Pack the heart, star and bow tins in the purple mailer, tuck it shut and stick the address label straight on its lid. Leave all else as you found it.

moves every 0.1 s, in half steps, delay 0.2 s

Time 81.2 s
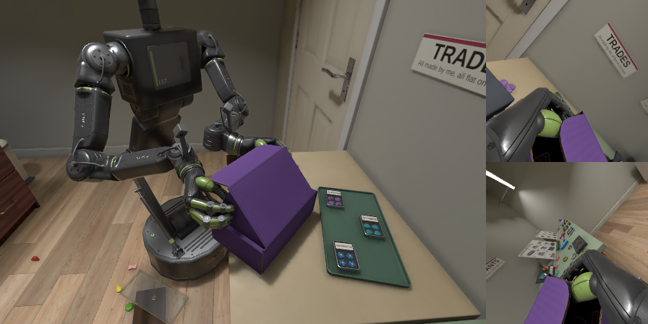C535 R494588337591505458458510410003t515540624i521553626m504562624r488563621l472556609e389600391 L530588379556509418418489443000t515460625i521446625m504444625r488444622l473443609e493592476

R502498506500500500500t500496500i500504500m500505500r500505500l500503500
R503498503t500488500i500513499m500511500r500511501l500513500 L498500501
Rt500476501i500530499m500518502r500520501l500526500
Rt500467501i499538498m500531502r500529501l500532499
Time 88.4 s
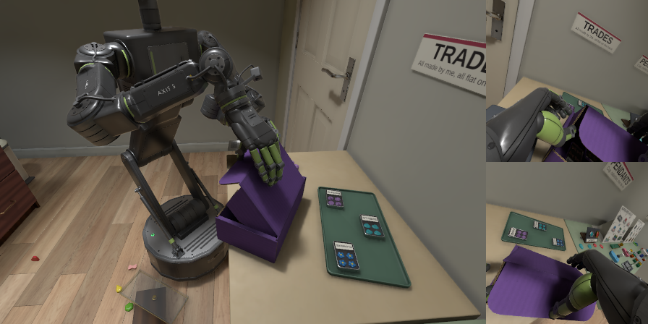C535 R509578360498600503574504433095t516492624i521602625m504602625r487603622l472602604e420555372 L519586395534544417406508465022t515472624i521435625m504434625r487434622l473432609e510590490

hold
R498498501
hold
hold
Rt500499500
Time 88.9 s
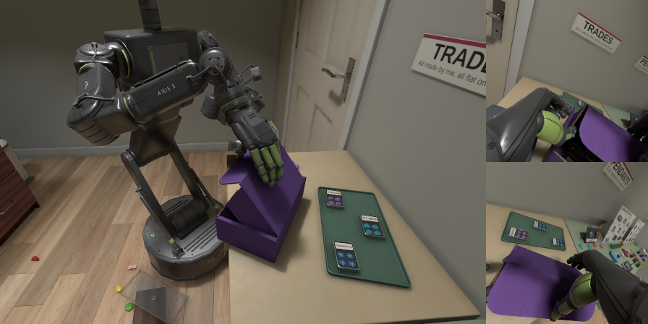C535 R509578360498600503574504433096t515491624i521602625m504602625r487603622l472602604e420556372 L519586395534544417407508465022t515472625i521435625m504434625r487434622l473432609e510590490

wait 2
R496514521498484501500t500512501i500488500m500488500r500488500l500493503 L502496512504502502500
R493530536498468501500t500513501e478516495 L504494520509504505500
R488540530500464500500t501512500i500490500m500488500r500488500l500494503 L511494527518508509500
R488538517500468497500t501498500i501503500m500501500r500496500l500495502 L520494528524512511500
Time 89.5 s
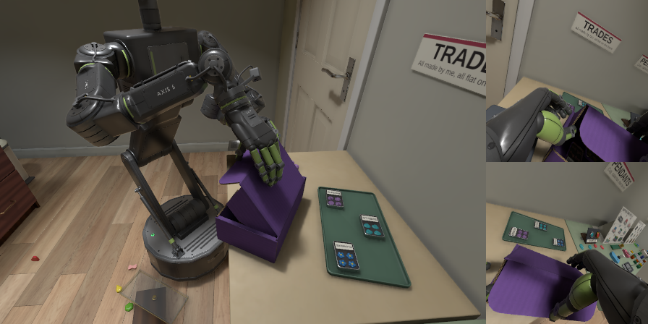C535 R509581362497600502579504439083t514497625i520595626m504596626r487597622l472598605e418557372 L519585396533546418406507467022t515472625i521435625m504434625r487434622l473432609e511590492

R492532509496480488500t500502501i500500501m500501500 L532492523530514512500e535474518
R497518505489494478500 L544492519531516513500e538466515
R497512503488500476500t500507500i500495500m500496500r500497500l500497501 L558494517531516513500e538462518
R500510503489500478500 L569494518531516513500e536460519
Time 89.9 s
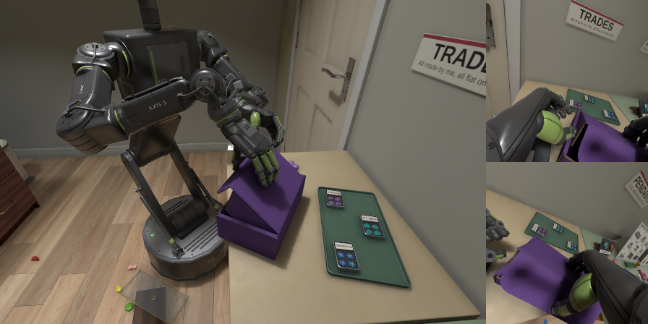C535 R507588365503600498589497455078t515500625i521593626m504593625r487590622l472592608e410563370 L524585401522563426403505476022t515472625i521435625m504434625r487434622l473432609e517585495

R501510502489500478500 L576492521531516513500e535458518
R501510502489500478500t500504500i500497500m500498500r500498500l500498501 L580494522534516513500e531456513
R503508500489500480500t500504500i500497500m500497500r500497500l500497500 L576494521533516515500e528454506
R503506500490500482500t500504500i500497500 L568494517531516513500
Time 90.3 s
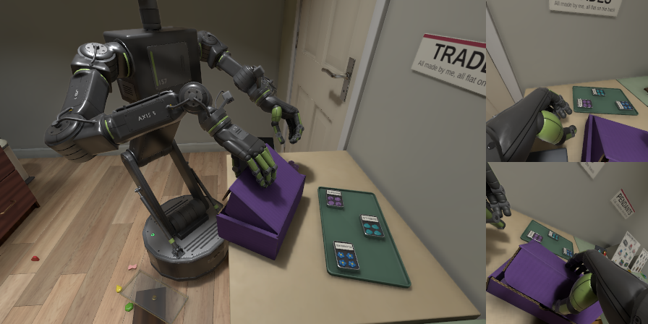C535 R508590365521597489587476457069t515505625i521589626m504589625r488587622l472589609e402568370 L541585406504583444400498490022t515472625i521435625m504434625r487434622l473432609e525576499

R503506500492500481500t500504500i500497500m500497500r500497500l500497500 L555496514531516513500
R502504499492502481500t500504500i500496500m500497500r500497500l500498500 L547496511531516513500
R503506497490502482500t501504500i500496500m500497500r500497500l500497500 L539500510529514510500
R504506499492500484500t501505500i500496500m500497500r500497500l500497500 L534504511525512508500
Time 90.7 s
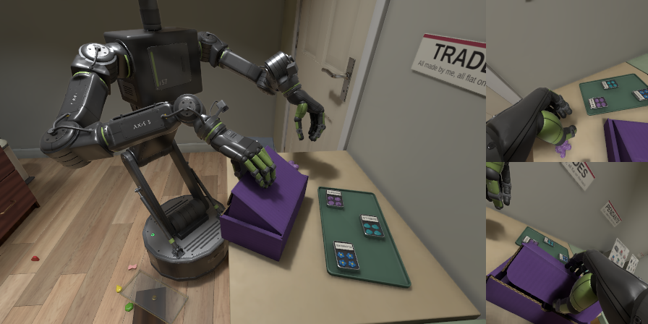C535 R509591365533593484584464459064t515508625i521586626m504587625r488584622l472585609e398573371 L553585409490592463401489500022t515472625i521435625m504434625r487434622l473432609e529566497

R500508500493500485500t500505500i500496500m500497500r500497500l500497500 L527504511516508507500
R497508503494500487500t500505500i500496500m500496500r500496500 L518502509508504504500
R493514504492502484500t500505499i500495499r500499500l500497500 L508500506
R491518505492502481500m500496499r500499500
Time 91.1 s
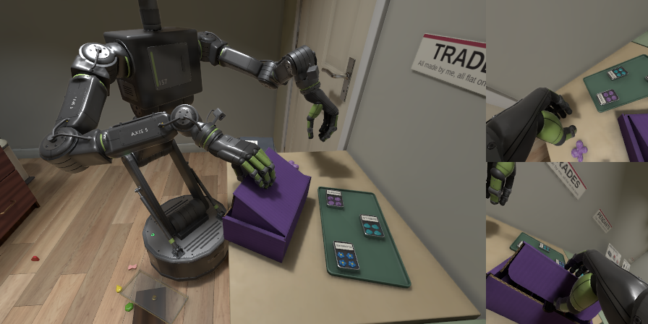C535 R509593364543588479579452461058t515511625i521583626m504584625r488581622l473582609e394577373 L559586411482596479402482505022t515472625i521435625m504434625r487434622l473432609e529561494

R491518505492500484500t500505499i500495499m500496499r500499500l500497500
R494512505494500487500t500506500i500495500m500495500l500497500 L498498501
R497508503i500495500r500498500
Ri500495500m500495500
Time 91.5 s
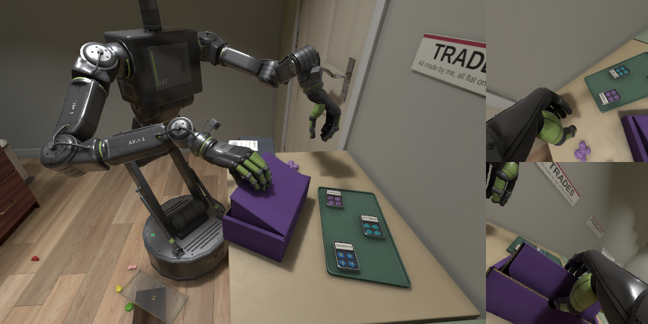C535 R508596365553581474573441464054t515513624i521582625m504582625r488580622l473578609e390583377 L560586412482596480402482506022t515472625i521435625m504434625r487434622l473432609e529561494

Ri500495500
hold
hold
hold
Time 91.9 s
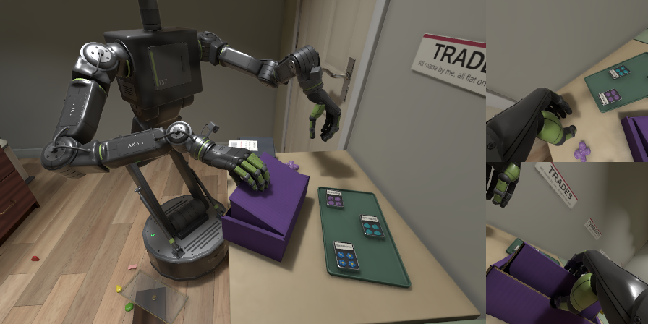C535 R508596365554579473571439465052t515514624i521580625m504581626r487579622l473577609e389584377 L560586412482596480402483505022t515472625i521435625m504434625r487434622l473432609e529561494

L498498501
L497498500
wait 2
L500498503
hold
R500500500500500503500t500502500i500498500m500498500
R501496502504500507500t501500500i500500501m500499500r500500501
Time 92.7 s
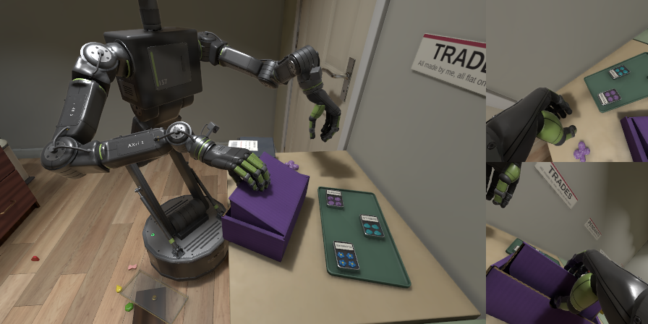C535 R508596365554580473571439465052t515514624i521580625m504581626r487579622l473577609e389584377 L560586411482596480402483505022t515472625i521435625m504434625r487434622l473432609e529561494

R504492505508500516500t500499500i500501500m500501500r500501500l500501500
R505486506513498525500e532452476
R508482509515498531500e541444474
R508480506515498534500t500503500r500497500l500503500
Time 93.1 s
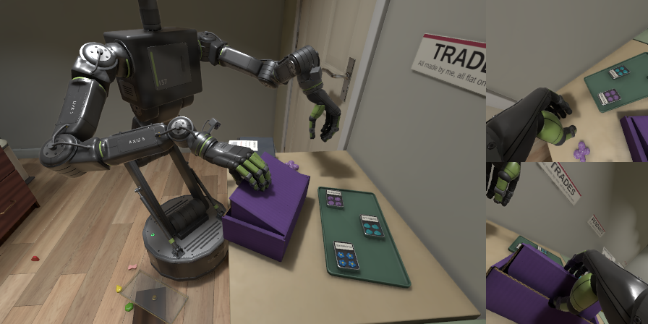C535 R509594365543588479579453461058t516510625i521583626m504583626r487581622l473578609e393578374 L560586411482596480402483505022t515472625i521435625m504434625r487434622l473432609e529561494

R506482508516498536500t500509500i500497500m500497500l500501500
R504484505516498536500t500509499i500496499m500497499
R504488505518500535500t500508499i500496500m500496499r500498500
R501496504517500533500i500496500m501495499r500497500l500498500
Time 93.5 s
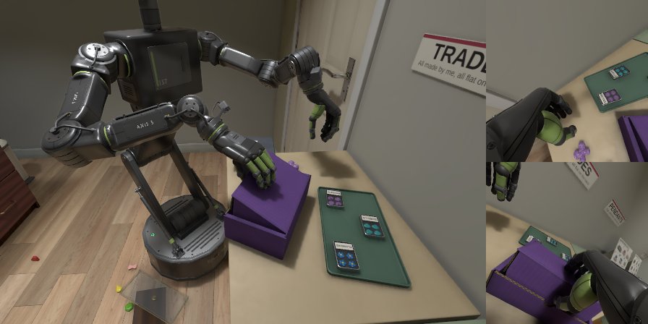C535 R509592366521597489588476458052t516515624i521581625m504583626r487578622l473579609e404568371 L560587411482596480402483505022t515472625i521435625m504434625r487434622l473432609e529561494

R497506505514500530500
R494518505511500527500l500498500
R493524504508500519500t500503500i500498500m500496500
R494526502504500512500t500502500 L498498501
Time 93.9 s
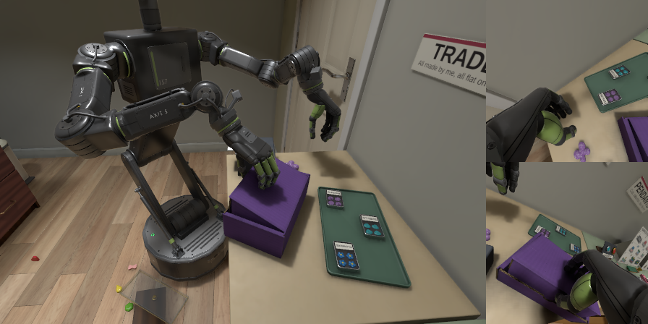C535 R508593367500600500590500457049t516517624i521580625m504582625r487575622l473577609e413563371 L560587412482596480402483505022t515472625i521435625m504434625r487434622l473432609e529561494

R494526502i500498500r500499500l500499500
R494524502501500502500t499497500i500501500m500502500r500506500l500507500
R496522501501500502500t499494500i500502500l500506500
R497520503l500506500
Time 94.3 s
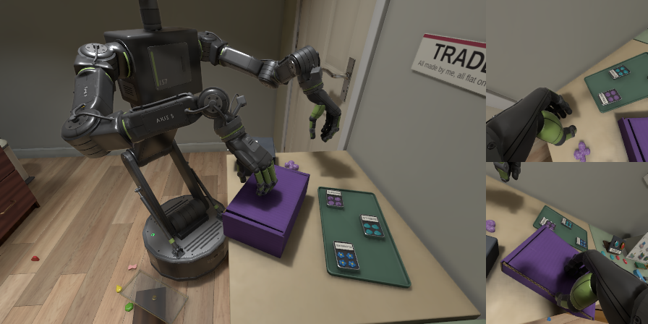C535 R507598368494600503590506458048t515517624i521580625m504579625r487578622l473580609e413564372 L560587411482596480402483505022t515472625i521435625m504434625r487434622l473432609e529561494

R497518503
hold
R497512500
R496500501i501502501m500501501
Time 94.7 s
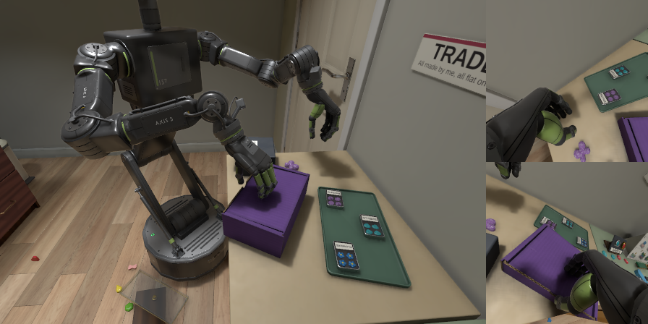C535 R507599368496600502590505457052t515513624i521580625m504580625r487581622l473584609e413565372 L560586412482596480402483505022t515472625i521435625m504434625r487434622l473432609e529561494

R491482505497500500500
R484458508495500491500
R476440512493502485500
R470440514490500482500i500499499
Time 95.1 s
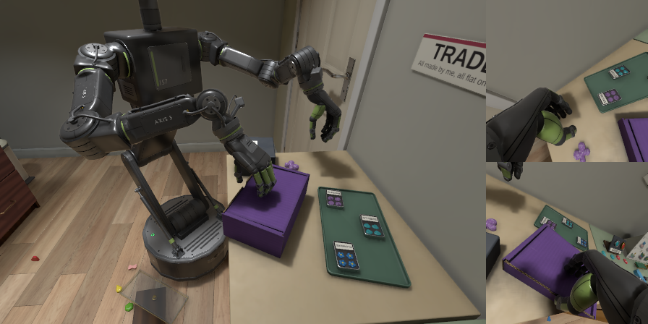C535 R506595368497600501590503458054t515512624i521582626m504581626r487581622l473584609e411564371 L560587411482596480402482505022t515472625i521435625m504434625r487434622l473432609e529561494

R475456513492500484500e466490489
R484474508496500488500
R494486505
hold
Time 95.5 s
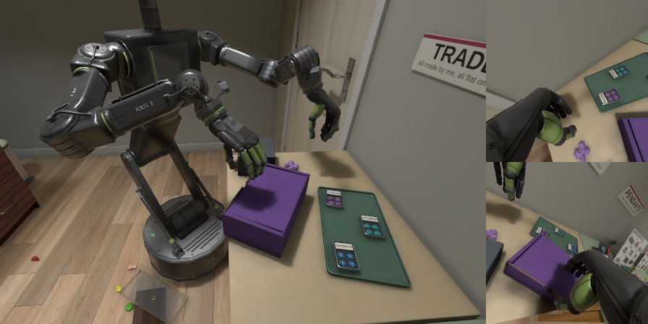C535 R501585370509599495590490457054t515512624i521581625m504581626r487581622l473584609e403562369 L560586411482596480402483505022t515472625i521435625m504434625r487434622l473432609e529561494

hold
hold
hold
Ri499501501m500499499
Rt500494501i498507502m500489495r500495498l500498500
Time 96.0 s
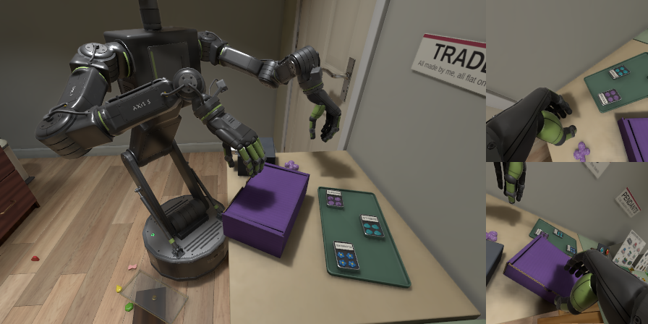C535 R501585370509599496590490457054t515512624i521581625m504581626r487581622l473584609e403562369 L560587411482596480402483505022t515472625i521435625m504434625r487434622l473432609e529561494

Rt500486501i496516501m501471479r501476488l502482498
Rt501482500i495517499m502466460r502464468l505461484
Rt501482498i496516497m502476458r502467455l506459462
Rm501491475r502484459l504476456
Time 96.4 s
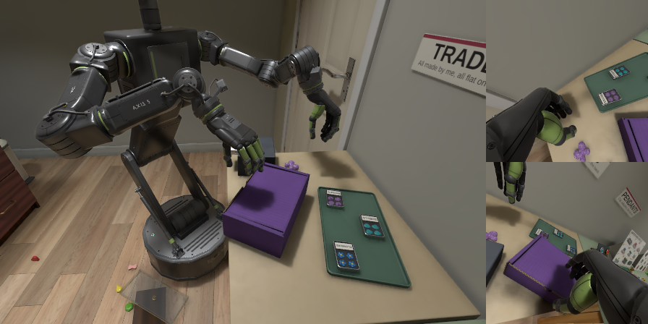C535 R501585370509599496590490457061t515496625i517598626m505547594r488549599l476552600e403562369 L560587411482596480402483505022t515472625i521435625m504434625r487434622l473432609e529561494

Rm500497491l501494471
Rm500500495l500500489
hold
Rr500500499l501500498 B501500496
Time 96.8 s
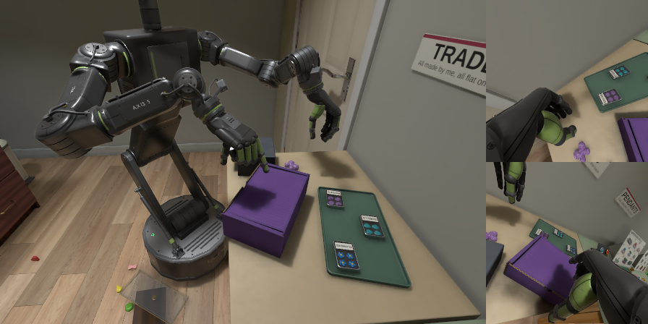C535 R501585370509599496590490457071t515488623i515606624m506543577r490540567l479538563e403562369 L560587411482596480402483505022t515472625i521435625m504434625r487434622l473432609e529561494

B502502484
Rl500500498 B505503468
B507504452
Rl500500499 B509505441
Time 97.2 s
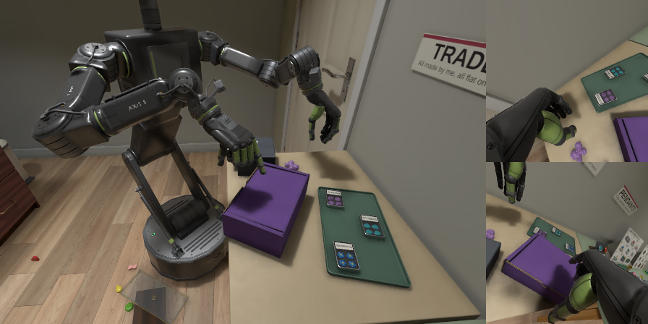C535 R497585367509599495588490453071t515488623i515606624m506544574r490540566l479538561e399562369 L557586405481596481402483510022t515472625i521435625m504434625r487434622l473432609e530561489

Rl500501499 B510506434
B511506433
B510505436
B509504445
